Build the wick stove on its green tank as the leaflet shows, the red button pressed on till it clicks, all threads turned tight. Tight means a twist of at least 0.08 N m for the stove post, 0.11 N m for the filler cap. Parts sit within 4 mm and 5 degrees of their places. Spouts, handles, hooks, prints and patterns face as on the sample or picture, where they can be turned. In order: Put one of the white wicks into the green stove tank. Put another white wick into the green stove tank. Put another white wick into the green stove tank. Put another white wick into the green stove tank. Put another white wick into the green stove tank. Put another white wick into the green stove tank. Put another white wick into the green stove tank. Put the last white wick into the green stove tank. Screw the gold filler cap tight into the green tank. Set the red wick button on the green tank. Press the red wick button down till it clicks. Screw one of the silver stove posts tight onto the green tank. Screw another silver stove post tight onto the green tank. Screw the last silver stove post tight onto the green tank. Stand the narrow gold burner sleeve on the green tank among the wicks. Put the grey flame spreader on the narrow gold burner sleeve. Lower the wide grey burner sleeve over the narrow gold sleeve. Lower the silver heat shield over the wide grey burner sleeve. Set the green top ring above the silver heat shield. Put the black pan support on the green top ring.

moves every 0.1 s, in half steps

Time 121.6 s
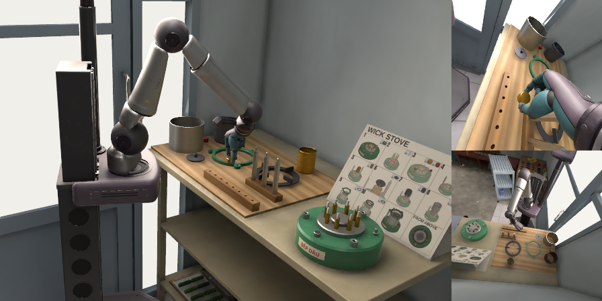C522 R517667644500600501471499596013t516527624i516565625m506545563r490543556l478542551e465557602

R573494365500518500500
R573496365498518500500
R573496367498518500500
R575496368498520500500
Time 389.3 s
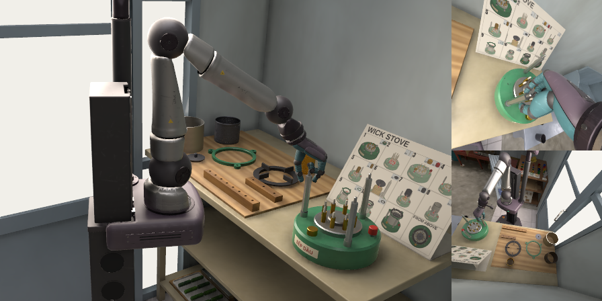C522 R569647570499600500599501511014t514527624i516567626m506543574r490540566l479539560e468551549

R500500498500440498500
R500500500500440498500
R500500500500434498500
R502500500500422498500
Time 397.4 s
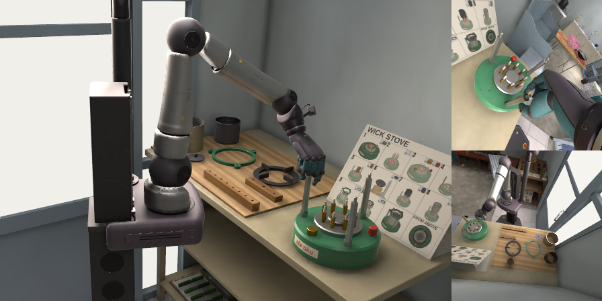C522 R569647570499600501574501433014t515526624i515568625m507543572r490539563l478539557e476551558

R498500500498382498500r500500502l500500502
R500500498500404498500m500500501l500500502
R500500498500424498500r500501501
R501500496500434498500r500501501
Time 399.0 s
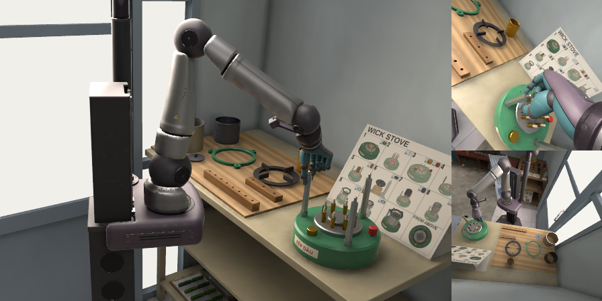C522 R569647570500600499556501583014t515527624i515567625m507543574r490540566l479539559e485553563

R498502500502354500500e635544549
R496504497502352500500
R496504497502354502500
R496504497502386502500
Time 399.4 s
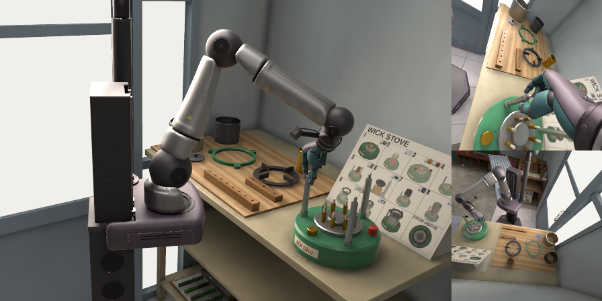C522 R569647571501600500472501596014t515527624i515567625m507543574r490540566l479539559e504559570

R496502497
hold
hold
hold
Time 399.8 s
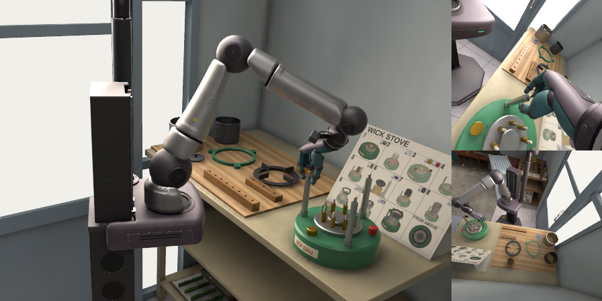C522 R569647571500600500445500584014t515527624i515567625m507543574r490540566l479539559e510562570

hold
Rt500504500i500495500
R498502498500504500500
R498502498500506500500i500495500
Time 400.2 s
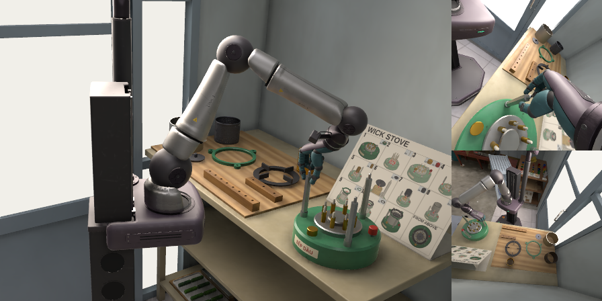C522 R569647571500600500446500584009t515529624i515563625m507543574r490540566l479539559e510562571

R498502498500510500500t500503500i501495500
R498502498500518500500t500504500i501495500
R498500498500530500500t500499500i500499500e484494501
R498500498500564500500t501507498i501492497m500500499r500500499l500500499
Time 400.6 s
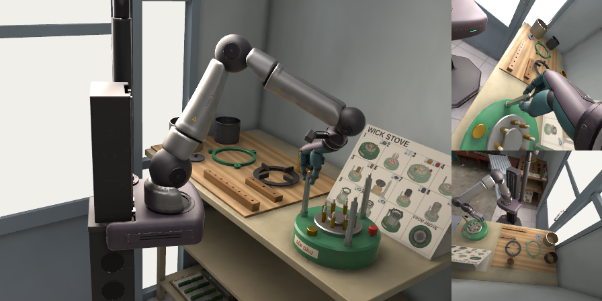C522 R569647571500600500455500589007t515530624i516562626m507543574r490540566l479539559e509562570

R500502498500600498500t501515495i502484494m500500497r500500497l501500497
R500502498500628498500t502520493i503479491e402458481
R498500498500642498500t502516494i503483493m500500497r500500497
R501500496502646500500t502509497i502490496m500500497r500500497l501501498
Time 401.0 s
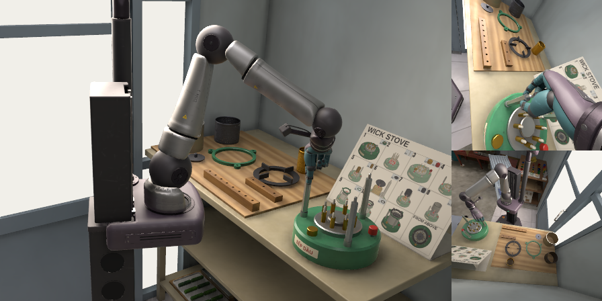C522 R569647571500600499520501598004t514532623i516559625m507543571r490540562l479539556e496556568

R499500496502644500500t502507498i501492498m500500497l501500498
R499500494502626498500t503510498i502490497m500500497r500500497l500500498
R499500496500604498500t503512497i502487496m500500497r500500497l500500498
R499500496500584498500t503513496i502484494m500500497l500500498
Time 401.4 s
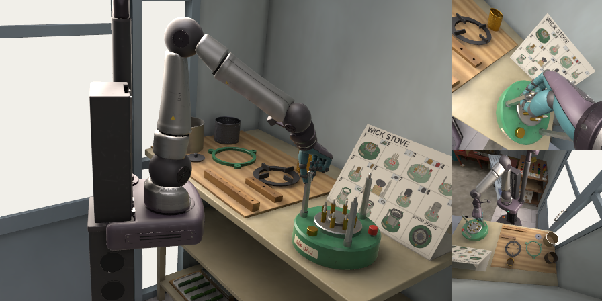C522 R569647571499600500577501563003t514534623i516560625m507543567r491540559l479540554e477551558

R499502496500574498500t503515494i502481492m500500497r499501498l500501498
R499500496498568498500t503516494i503480491m500500497
R499500496498564498500i504480492m500501498l500501499
R499500496498560498500t503515495m500501498r500501499l500501499
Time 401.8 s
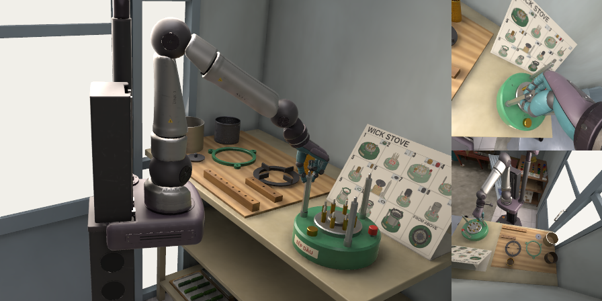C522 R569648571499600500594500534003t515535623i516561625m507544564r490541558l479540552e469551550

R501500496498558498500
R500500498498558500500
R501500496498562500500t504515495i501479492m500501500r500501499l500501499
R499500496498568500500
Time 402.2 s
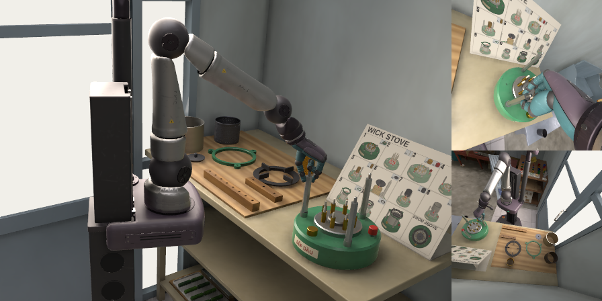C522 R569648571500600501600500498003t514534623i517560625m507545563r490542556l478542551e468551549

R499500496498572500500
R499500494498578500500
R499500494498596500500
R499500494498618500500
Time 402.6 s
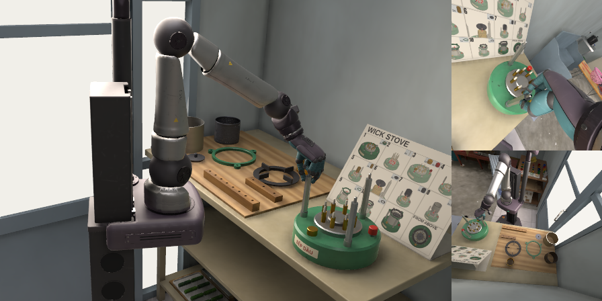C522 R569648571500600502593501462004t516534623i516560625m507545563r490542556l478542551e471551552

R497500495496636501500
R497500495496644501500
R496500497498648502500t502517494i503482493r500501500
R495500497498648500500e590536610
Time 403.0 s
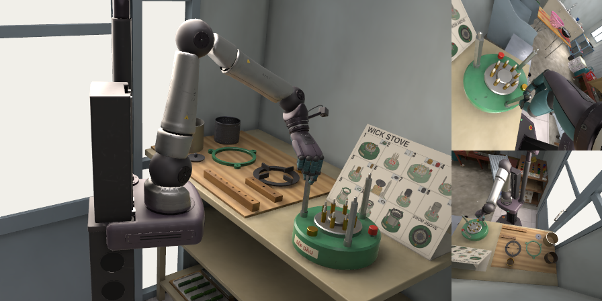C522 R569648570500600501532501405004t516533624i516559625m507545563r490542556l478542551e483553566

R495500497500648500500
R496500499500642502500
R496500499500606502500
R496500499500562502500
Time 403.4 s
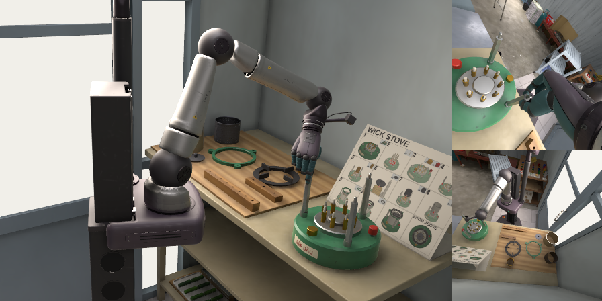C522 R569648570501600500462500407004t516533624i516559625m507545563r490543556l478542551e497560580

hold
Rt502516495i503485494
Rt502518494i503483493
hold
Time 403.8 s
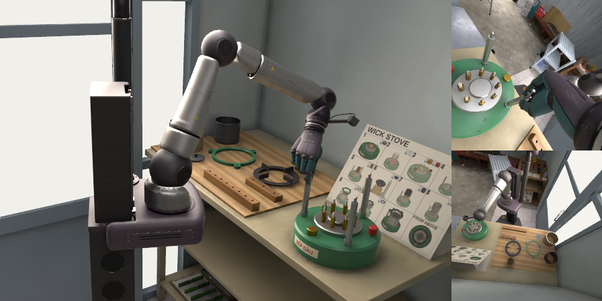C522 R569648570501600500456500410005t516532624i516559625m507545563r490543556l478542551e499561582

Rt500510497i501490497
R498500498500494500500t500501500i500499500
R498500498500486500500t500498500i500502500
R498500498500476500500t500496500i500504500
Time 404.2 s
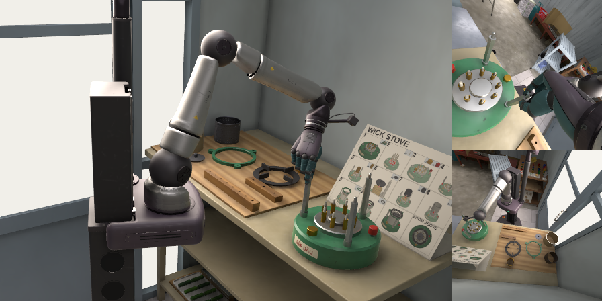C522 R569647570500600500459500409008t516530624i516560625m507545563r490543556l478542551e499561582

R498502498500454500500t500496500i500504500
R499502496500418500500
R499502496500384500500t500499500i500503500m500499503r500499502l500499502
R498500498500364500500t499500500i499503500r500499504l500499503
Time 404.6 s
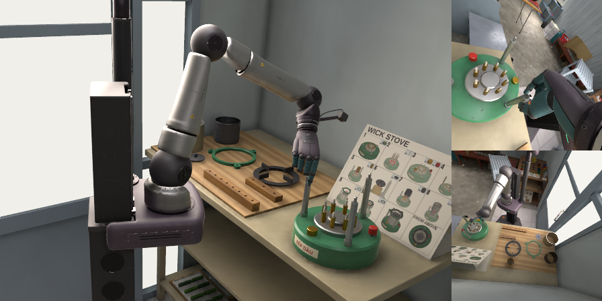C522 R569648570500600500502500400012t516527624i516565625m507545564r490542557l478542552e492557577

R498500500500354500500t499500500m499499507l501498506
R500500500500352498500m499499504r500499507l501499503
R500502500498354498500m500500502r500499505
R498502500498358498500m500500502r500499505l500500502
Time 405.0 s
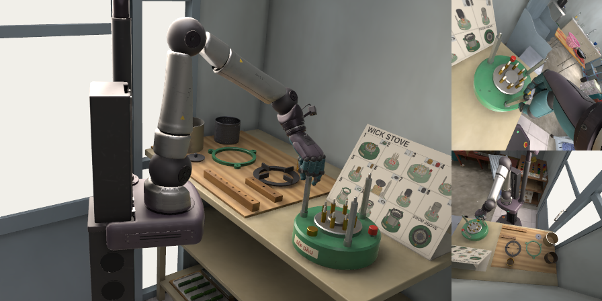C522 R569647570500600501566501425013t515527624i515567625m506544569r490541563l479540556e478551561

R498502502498368498500
R498500500500390498500
R498500498500412498500m500500502l500500502
R500498498500428498500m500500502
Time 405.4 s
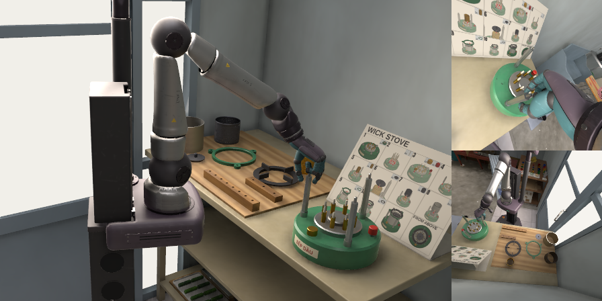C522 R569648570499600500599501484013t515527624i515567625m506543571r490540566l478540558e469551550

R500500498500436498500m500500502
R500500498500438498500m500500502l500499501
R501500496500440498500m500500502l501499501
R501500496500440498500
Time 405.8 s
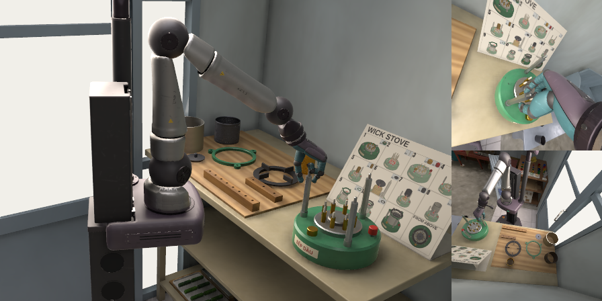C522 R569648570499600500599501514013t515527624i515567625m506543573r490540566l478539560e468551549

R502500498500442498500
R500500500500442498500
R500500500500438498500
R500500500500426500500
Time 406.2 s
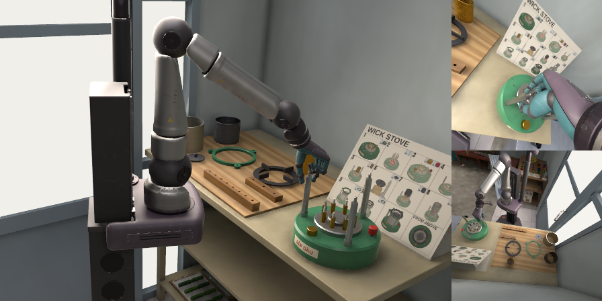C522 R569648570499600499588501548013t515527624i515567625m506543574r490540566l479539560e471551552

R502500500500416498500e560506567
R502500500502404498500
R502500502502386498500
R502500502502370498500
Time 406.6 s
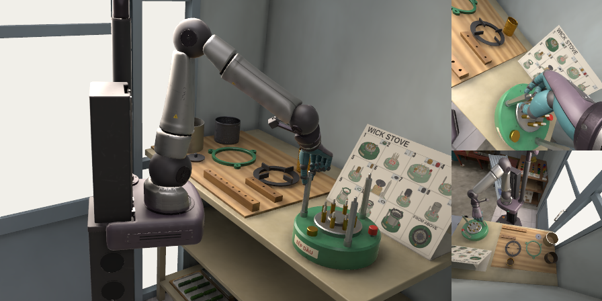C522 R569647570500600499551501586013t515527624i515567625m506543574r490540566l479539560e482552563

R500502500502358498500
R498502498502354500500e630548542
R496502497502352502500
R495502497502362502500
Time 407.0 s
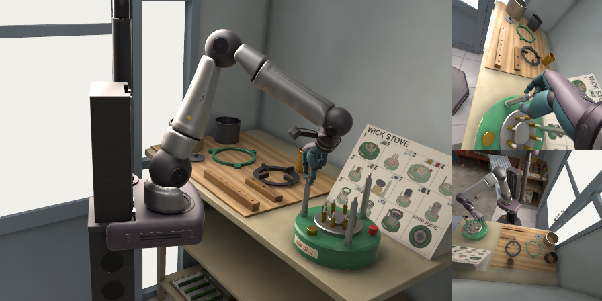C522 R569647571501600499475501597013t515527624i515567625m506543574r490540566l479539560e502559571

R496502497502400502500
hold
hold
hold
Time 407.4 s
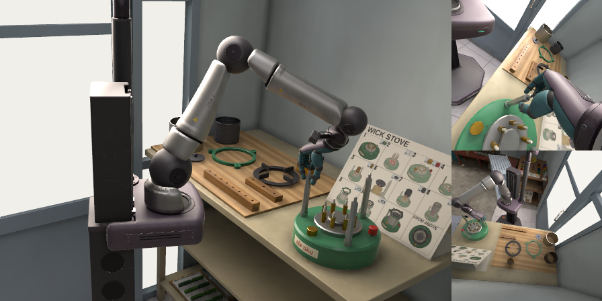C522 R569647571501600500445500584013t515527624i515567625m506543574r490540566l479539560e510563572

hold
Ri500499500
R498502500500502500500t500504500i501495500
R498502498500504500500
R498502498500506500500t499504500i500495500
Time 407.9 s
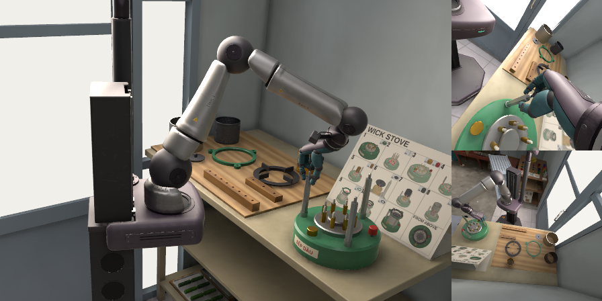C522 R569647571500600500445500583010t515529624i515564626m506543574r490540566l479539560e510563572

R498502498500510500500t500504500i500495500
R498500500500518500500t500504500i500495500
R498500500500530500500t500500499i500498500e484492501
R498502498500564500500t501510497i502489496m500500499r500500499l500500499
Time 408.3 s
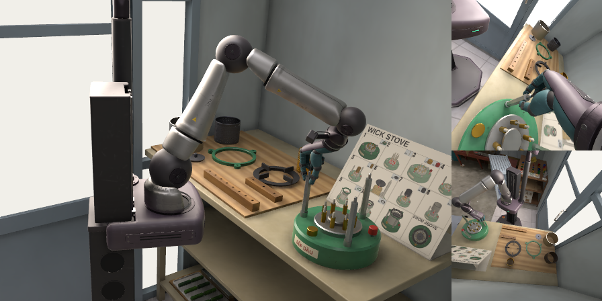C522 R569647571500600500450500587005t515532625i515560626m506543574r490540566l479539560e509562571

R498502498500598500500t502521492i504479491m500500497r500500497l500500497
R498500498500626500500t503529488i505473486e406458481
R498500498500640498500t504528488m500500497r500500497l501500497
R499500496500644498500t506528488m500500497r500500497l501501497
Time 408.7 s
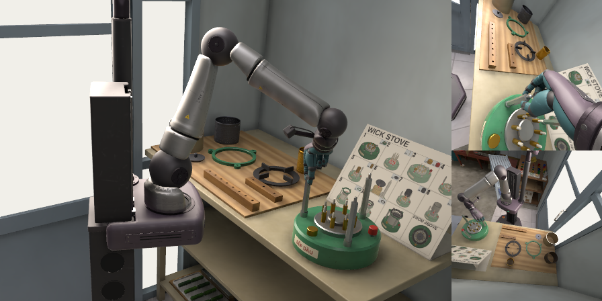C522 R569648571500600499509501600002t512533623i517558625m506543571r490540563l479539557e497557569

R499500496502642498500m500500497
R499500496502624498500m500500497r500500497l500500498
R499500496502604498500m500500497r499500497l500500498
R499500496500588498500
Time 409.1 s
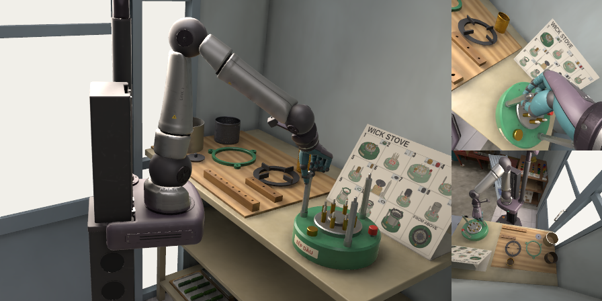C522 R569648571500600500567500574002t513534623i517559625m507544568r491540560l479540554e477551559

R499500496500578498500t508526489i504473487m500500497r500501498l500501498
R499500496498570498500
R499500496498564498500
R499500496498558498500m500501498r499501499l500501499
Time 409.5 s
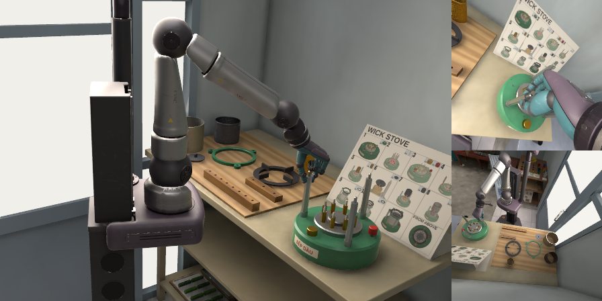C522 R569648570500600500592500539002t515535623i516560625m507544564r490541558l479541552e469551550

R498500498500556500500
R498500498500558500500
R498500498498562500500r500501499
R498500498498566500500
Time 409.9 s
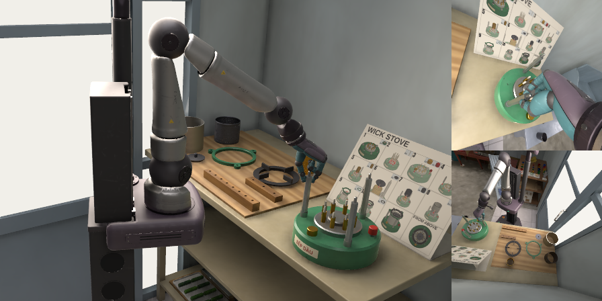C522 R569648570500600501600500504002t516535623i516560625m507545563r490542557l478542551e468551548

R499500496498570500500
R499500496498576500500
R499500496498594500500
R499500496496616501500
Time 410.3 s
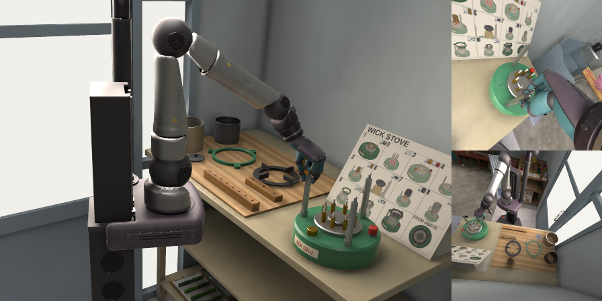C522 R569648570500600502593501464002t517535623i516560625m507545563r490542556l478542551e471551552

R499500496496634501500t503525490r500501499
R499500496496644501500
R496500497498646500500e581528614
R496500497498646500500t501527489
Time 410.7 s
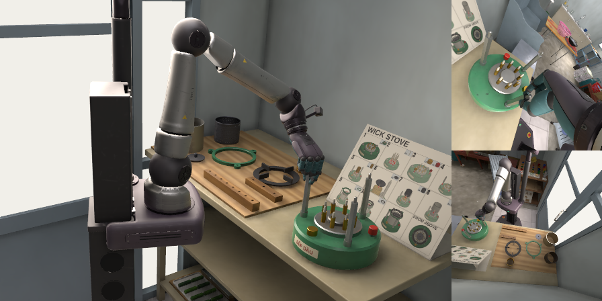C522 R569648570500600501544501410003t518533624i516558625m507545563r490543556l478542551e482553566

R496500497500646500500
R496500499500640500500
R496500497500608502500
R496500497500570502500
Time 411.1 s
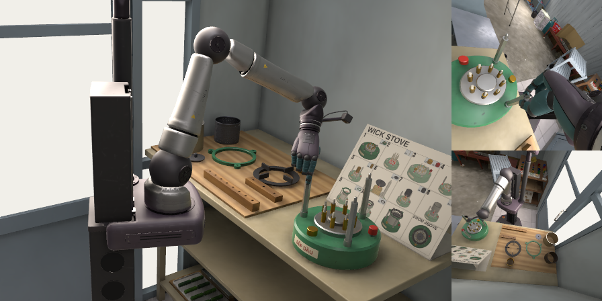C522 R569648570501600500477501403003t517533624i516558625m507545563r490543556l478542551e495560581

R496500497500536502500
hold
hold
hold
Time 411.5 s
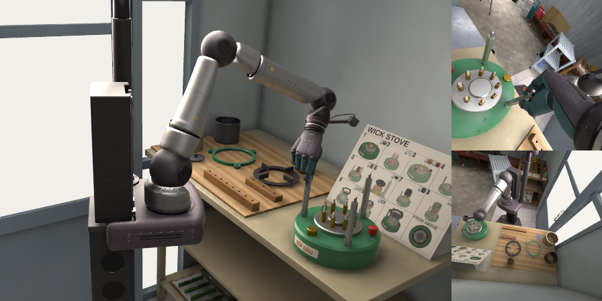C522 R569648570500600500456500410003t517533624i516558625m507545563r490543556l478542551e499562583

hold
R498502498500500500500
hold
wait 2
R496500497500494500500t500517494i503483493
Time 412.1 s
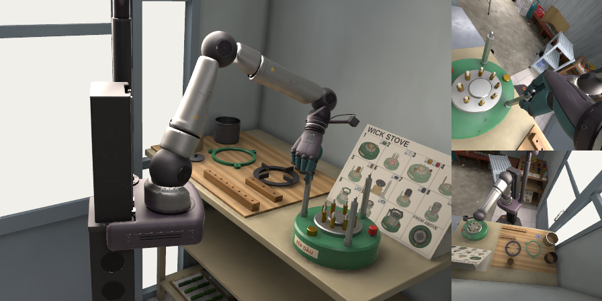C522 R569648570500600500455500411003t517533624i516558625m507545563r490543556l478542551e499562584

R496500497500490500500t500503499i500497499
R496500497500480500500t500498500i500502500
R497500495500464500500t500496500i500504500
R499500496502428500500t499495500i499506500m500500502r500499501l500499501
